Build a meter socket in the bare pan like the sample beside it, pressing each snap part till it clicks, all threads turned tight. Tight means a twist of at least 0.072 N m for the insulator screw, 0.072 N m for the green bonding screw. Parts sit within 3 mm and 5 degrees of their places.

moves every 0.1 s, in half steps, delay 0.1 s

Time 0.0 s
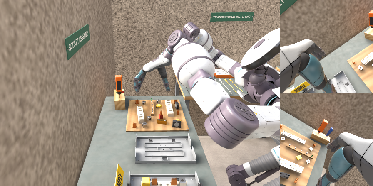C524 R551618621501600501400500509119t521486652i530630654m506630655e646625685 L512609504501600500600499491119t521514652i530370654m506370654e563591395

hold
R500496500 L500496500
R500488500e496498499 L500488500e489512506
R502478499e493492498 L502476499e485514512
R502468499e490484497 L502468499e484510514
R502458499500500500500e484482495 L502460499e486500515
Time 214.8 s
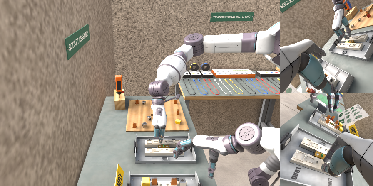C524 R523674493501600501484501401000t521543653i524570655m508554591e582581606 L549657427470595507580529448119t522514652i530370654m506370654e659573330

hold
hold
hold
Rt500501500i500499500
Rt500499500i500499500
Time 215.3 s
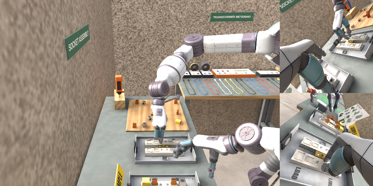C524 R523674493500600501484501401000t521543654i524570655m508554591e582581606 L549657427470595507580529448119t522514652i530370654m506370654e659573330

Ri500501500
Rt500499500
Rt500499500i500502500
Rt500498500i500502500
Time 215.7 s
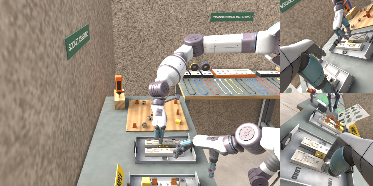C524 R523674493500600501484501401000t521542654i524571655m508554591e582581606 L549657427470595507580529448119t521514652i530370654m506370654e659573330

Rt500496500i499505500m500500501
Rt500498500
hold
Rt500501500m500500501
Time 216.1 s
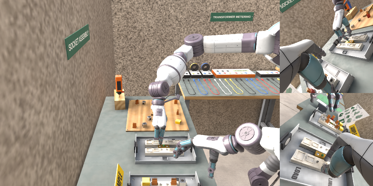C524 R523674493500600501484501401005t521539654i524575655m508554592e582581606 L549657427470595507580529448119t521514652i530370654m506370654e659573330

R500498500
R500496500m500500501
R500492500
R500486500
R500476500e498478502
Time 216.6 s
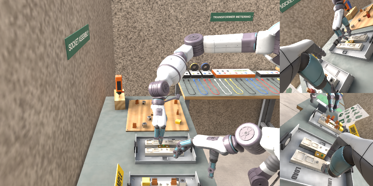C524 R523674493500600501483501401005t521540654i524576655m509554593e582581606 L549657427470595507580529448119t521514652i530370654m506370654e659573330

R500466500
R502458500
R502454500
R500460500
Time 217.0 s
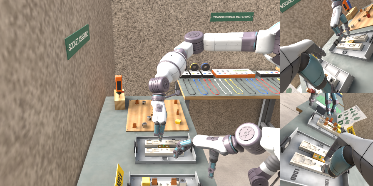C524 R523667493500600501483501401005t521540654i523576655m509554593e582577607 L549657427470595507580529448119t521514652i530370654m506370654e659573330

R498474500
R500488500
hold
hold
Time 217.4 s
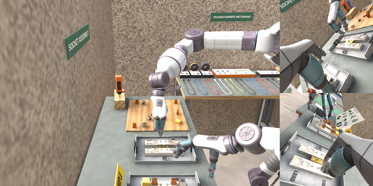C524 R523662493500600501483501401005t521540654i523576655m509554593e582574608 L549657427470595507580529448119t522514652i530370654m506370654e659573330

hold
R500500500
Rt500494501i500508501m500500505
Rt500478503i499525503m499505526
Rt500460501i506538501m498532551
Rt500455498i509543497m500559553
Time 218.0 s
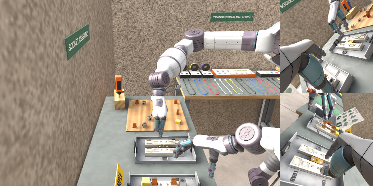C524 R523661493500600501483501401038t521521656i524599658m507559620e582574608 L549657427470595507580529448119t521514652i530370654m506370654e659573330

Rt500466495i509531495m500569534
Ri506517496m503542511
Rm502524501
hold
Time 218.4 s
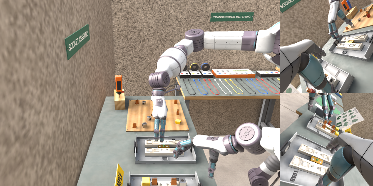C524 R523661493500600501484501401119t521488652i533630653m509624654e582574608 L549657427470595507580529448119t521514652i530370654m506370654e659573330

hold
R499464504500510500500t500507501i500494501m500496500e503464508
R496426509500518500500t500511501i500490501m500491500e507434517
R489394518500524502500t500513501i500488501m500488500e515416526
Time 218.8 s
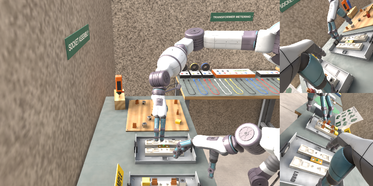C524 R522654493500600501478501403111t521493653i534624654m509626654e583568609 L549657427469595507580529448119t521514652i530370654m506370654e659572330

R491400528500526500500t500512501i500489500m500488500e520426531
R480400544500528502500t500511500i500490500m500489500e527428536
R472408558498528500500t500511500i500489500m500489500e532436541
R466422571498526500500t500512500i500489500m500489500e534450543
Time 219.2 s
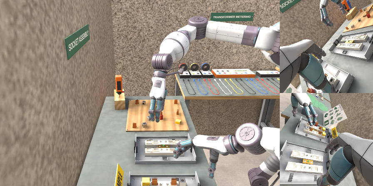C524 R519637500500600501462501407086t521506653i533612654m509613654e586557614 L549657427469595507580529448119t522514652i530370654m506370654e659573330

R462434580500526500500t500512500i500489500m500489500e534460543
R457446589500526502500t500511500i500489500m500489500e536470544
R456454591500528500500t500499500i500499500m500499500e536472540
R452466596500528500500t500498500i500499500m500501500e533482539
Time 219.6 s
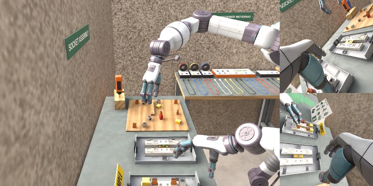C524 R511625516499600500446500416060t521519653i533598654m509600654e593548623 L549657427470595507580529448119t521514652i530370654m506370654e659573330

R453472598500526502500t500498500i500499500m500499500e531486535
R453482600500526502500t500504500i500495500m500495500e531494535
R451482600500528502500i500495500e528492530
R451490600500528502500t500505500m500495500e525496526
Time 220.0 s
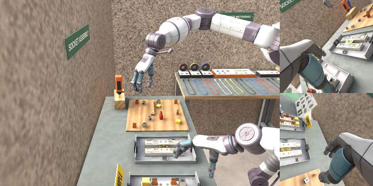C524 R501619538499600500429499429057t521519653i533596655m509597654e601545632 L549656427469595507580529448119t521514652i530370654m506370654e659572330

R451498600500526502500t500501500i501500500m500499500e520496521
R451498600500526502500i500499500m500499500
R451498600500526502500
R451500600500528500500t500501500m500499500
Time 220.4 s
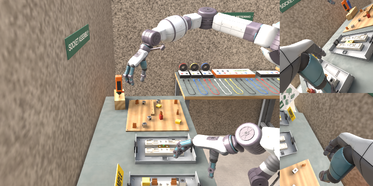C524 R491619558498600500417499444055t521520653i534594655m509596654e605545636 L549657427470595507580529448119t521514652i530370654m506370654e659573330

R451498602500528502500e510500510
R451500600500528502500e507498507
R451498600500526502500e505496503
R451502600500526502500t500501500
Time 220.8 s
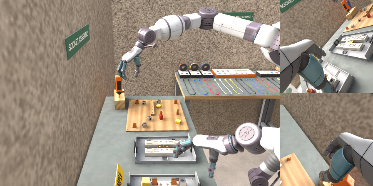C524 R481619578498600500408498460053t521521653i534594655m509595654e607546638 L549657427470595507580529448119t522514652i530370654m506370654e659573330

R451498600500528502500
R451500600500528502500
R453500598500526502500e490504492
R459500587502524502500
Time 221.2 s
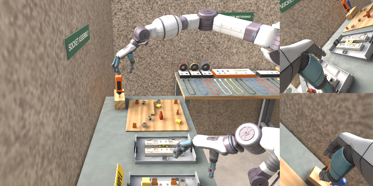C524 R472618598498600500402497478052t521522653i534594655m509595654e606548637 L549657427470595507580529448119t521514652i530370654m506370654e659573330

R466500571502520502500
R478502545502514502500
R486502525
R494498509
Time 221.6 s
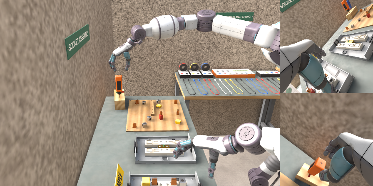C524 R466618609497600501401497488052t521522653i534594655m509595654e604549635 L549657427470595507580529448119t521514652i530370654m506370654e659573330

R499500504
hold
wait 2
R490526488498500498500
R480550479
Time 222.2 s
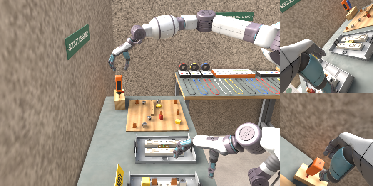C524 R466618610497600501401497488052t521522653i534594655m509595654e604549635 L549657427470595507580529448119t521514652i530370654m506370654e659573330

R480566481e476528480
R488554492e488518490
R498544500e495516497
R502536502e498516498
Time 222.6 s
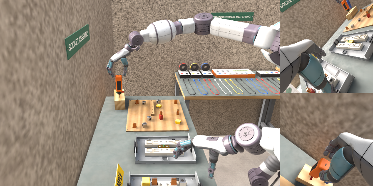C524 R463630607498600500401498488052t521522653i534594655m509595654e600555632 L549657427470595507580529448119t522514652i530370654m506370654e659573330

R502534502
R502534500
R498522498
R498510498
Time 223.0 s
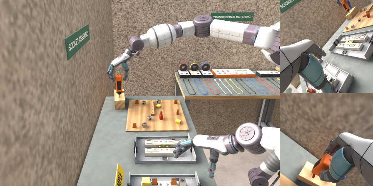C524 R464637607497600500401497488052t521522653i534594655m509595654e599558632 L549657427470595507580529448119t521514652i530370654m506370654e659573330

hold
hold
hold
hold
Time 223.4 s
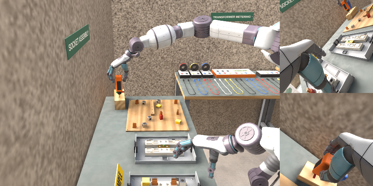C524 R463637607497600500401497488052t521522653i534594655m509595654e599558632 L549657427470595507580529448119t521514652i530370654m506370654e659573330

R500502500
hold
hold
Rt500503500i500497500m500497500
Rt500507500i500493500m500493500
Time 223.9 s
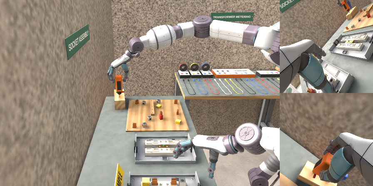C524 R463637607497600500401497488052t521522653i534594655m509595654e599558632 L549657427470595507580529448119t521514652i530370654m506370654e659573330

Rt500510500i500495500m500490500
Rt500504500i500495500m500495500
Rt500503500i501500500m500499500
Rt501515497i499492499m500493498
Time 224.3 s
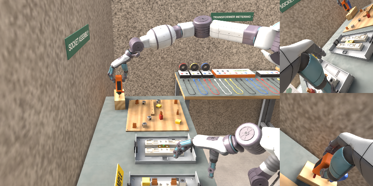C524 R463637607497600500401497488040t521528653i534588655m509588655e599558632 L549657427470595507580529448119t522514652i530370654m506370654e659573330

Rt503532490i498484496m499485494
Rt505542485i497478494m499479492
R500488500t504537487i498481495m499481493
R500466500t504535488i498480495
R500444500t503532489i498482495m499482494
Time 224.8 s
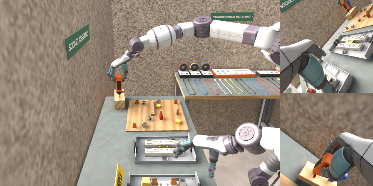C524 R464637607498600500401498488036t521531653i533587655m509587654e600557632 L549657427470595507580529448119t522514652i530370654m506370654e659573330

R500434500t503528492i499484496m499484495e506468501
R502430500t502524493i499486497m499487496e504466499
R502424500t502521494i499488497m500488496e504462499
R516426485t501518496i499490498m500490497
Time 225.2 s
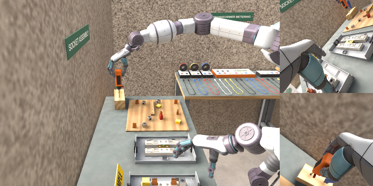C524 R463624607497600500401497488036t521530653i534587655m509587654e601550632 L549657427470595507580529448119t522514652i530370654m506370654e659573330

R544446460t501516496
R568466435t501517496
R577482421t502519496e539458527
R576494413t502520495e532462519
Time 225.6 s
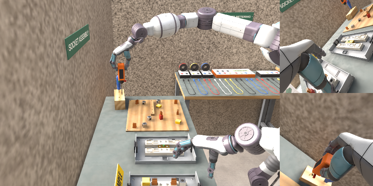C524 R472614598497600500401497488037t521529653i534586655m509586654e608542638 L549657427470595507580529448119t521514652i530370654m506370654e659573330

R571500408t502521495i499490498m499490497e522466510
R568502406e518474507
R566500407e510474500
R566494405e505474495
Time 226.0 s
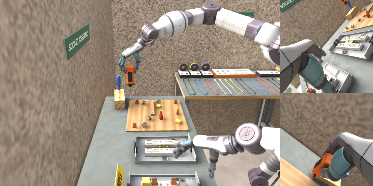C524 R485615582497600500401497488037t521529653i534586655m509586655e611538639 L549657427470595507580529448119t522514652i530370654m506370654e659573330

R566500403e498474488
R563500401
R559498400502500500500
R555498401
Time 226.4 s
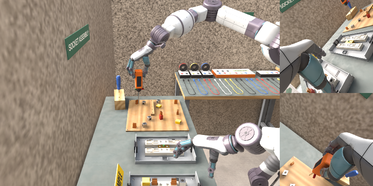C524 R498614563497600500401497488037t521529653i534586655m509586655e612533638 L549657427470595507580529448119t522514652i530370654m506370654e659573330

R555500397e476478466
R553500397e473478462
R550498393e467476453
R546500394e463484450
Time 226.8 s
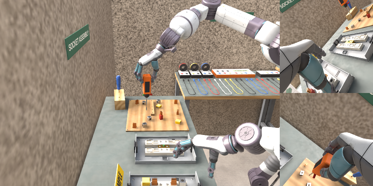C524 R509614543496600501401496488037t521529653i534586655m509586655e607529632 L549657427469595507580529448119t521514652i530370654m506370654e659572330

R543496391e461480442
R539496391e458482434
R537498390e457482429
R533504388t502520496e454488423
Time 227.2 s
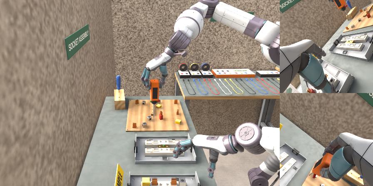C524 R517614522496600501401497488037t521529653i534586655m509586655e600525620 L549656427469595507580529448119t521514652i530370654m506370654e659572330

R528502387e454488417
R520518397e453504419
R511540413e454520427
R502554443t502518496i499491498m500491497e463524442
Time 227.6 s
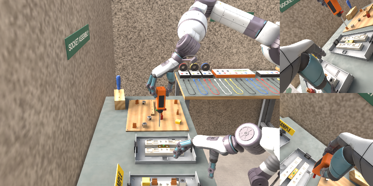C524 R523616500497600501401497488037t521529653i534586655m509586655e590524604 L549657427470595507580529448119t522514652i530370654m506370654e659573330

R497552472t501517496e476524466
R497540494t501516496i499492498m500492497
R500520502
R502506502
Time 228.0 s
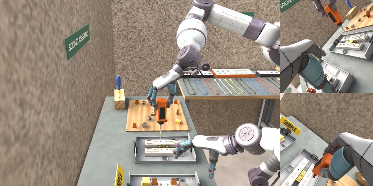C524 R523627492497600501401497488037t522529653i534586655m510586654e584529596 L549657427470595507580529448119t521514652i530370654m506370654e659573330

R502502500t501518496
Rt502520495i499491498m499491497
Rt502521495i499490498m499490497
hold
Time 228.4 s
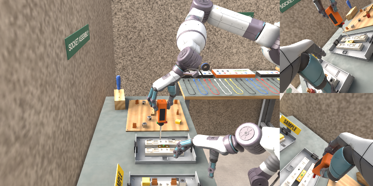C524 R523627492497600501401497488037t522529653i534586655m509586654e584530596 L549657427470595507580529448119t521514652i530370654m506370654e659573330

hold
hold
hold
R504502501t502519495i499491498m499491497
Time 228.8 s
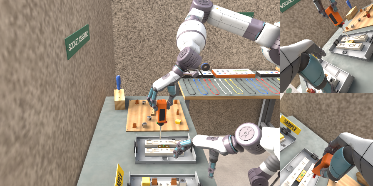C524 R523627492497600501401497488037t522529653i534586655m509586654e584530597 L549657427470595507580529448119t522514652i530370654m506370654e659573330

R505504503
R505506503
R502502502
R502504500t502521495i499490498m500490497
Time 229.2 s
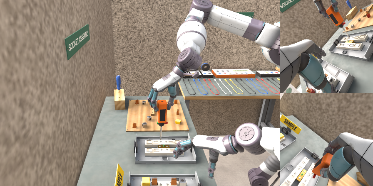C524 R524629492497600501401497488037t522529653i534586655m509586654e584530597 L549657427470595507580529448119t521514652i530370654m506370654e659573330

R500506500
hold
R500500500
hold
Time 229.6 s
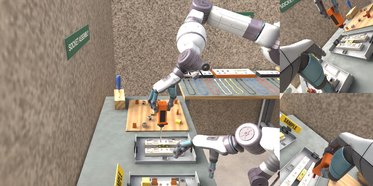C524 R524630492497600501401497488037t522529653i534586655m509586655e584531597 L549657427470595507580529448119t522514652i530370654m506370654e659573330

hold
R500502500
R500506498t501520496
R500514498
R500518500
R500520502
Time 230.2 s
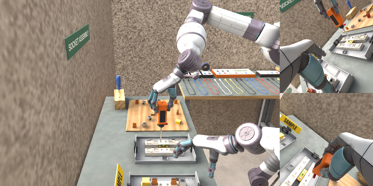C524 R523630492497600501401497488036t521529653i534586655m509586655e583532597 L549657427469595507580529448119t521514652i530370654m506370654e659573330

Rt502519496
hold
hold
hold
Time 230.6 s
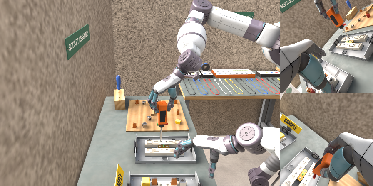C524 R524630492496600501401496488036t521529653i534586655m509586654e583532597 L549657427470595507580529448119t522514652i530370654m506370654e659573330

hold
hold
hold
hold
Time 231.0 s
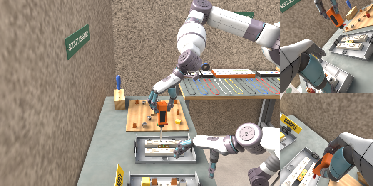C524 R523630492496600501401497488036t521529653i534586655m509586654e583532597 L549657427470595507580529448119t521514652i530370654m506370654e659573330

hold
hold
hold
hold
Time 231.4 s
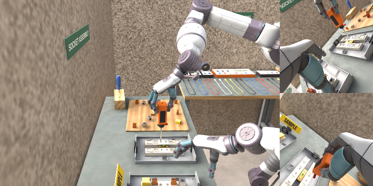C524 R523631492496600501401497488036t521529653i534586655m509586654e583532597 L549657427470595507580529448119t521514652i530370654m506370654e659573330

hold
hold
hold
hold
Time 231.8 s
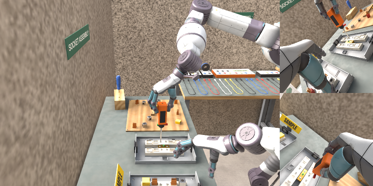C524 R523631492497600501401497488036t521529653i534586655m509586654e583532597 L549657427469595507580529448119t521514652i530370654m506370654e659573330

hold
hold
hold
hold
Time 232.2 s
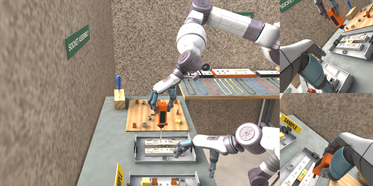C524 R523631492497600501401497488036t521529653i534586655m509586654e583532597 L549657427469595507580529448119t522514652i530370654m506370654e659573330

hold
hold
hold
hold
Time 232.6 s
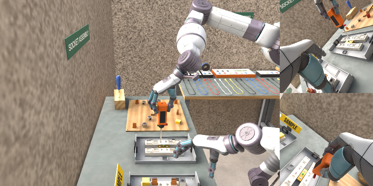C524 R523631492497600501401497488036t521529653i534586655m509586654e583532597 L549657427469595507580529448119t521514652i530370654m506370654e659573330

hold
hold
hold
hold
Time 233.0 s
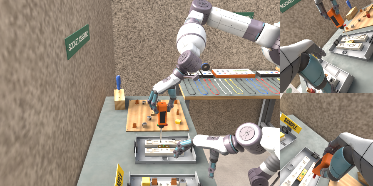C524 R523631492497600501401497488036t521529653i534586655m509586654e583533597 L549657427469595507580529448119t522514652i530370654m506370654e659573330

hold
hold
Rt504518496i499492498m499491497
hold
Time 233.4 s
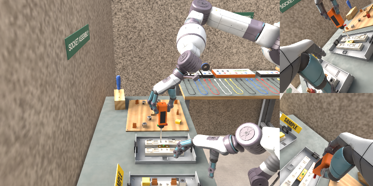C524 R523631492497600501401497488036t519529653i534585655m510587655e583533597 L549657427469595507580529448119t521514652i530370654m506370654e659573330

Ri499493498
Rt507518496m499489497
Rt510520496
Rt512521496i498493499m498486496
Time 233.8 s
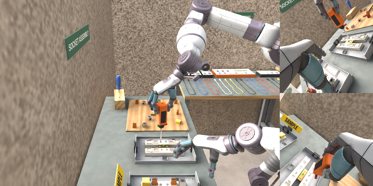C524 R524631492496600501401497487036t514529652i534583654m510589655e583533597 L549657427469595507580529448119t522514652i530370654m506370654e659573330

Rt515522496
Rt515522495
Rt516521495i499495498m498487496
Rt517520496
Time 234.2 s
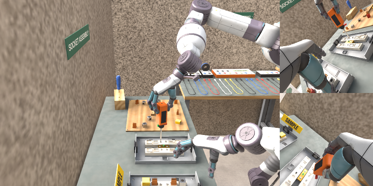C524 R523631492496600501401496486036t513530652i534583654m510589655e583533597 L549657427469595507580529448119t521514652i530370654m506370654e659573330

Rt517519497i499496499m498488497
Rt517521496i499495499m498486496
R498508502502498500500t518523495i499493499m498485495
R500506502502484500500e504502509
R500504502500472500500
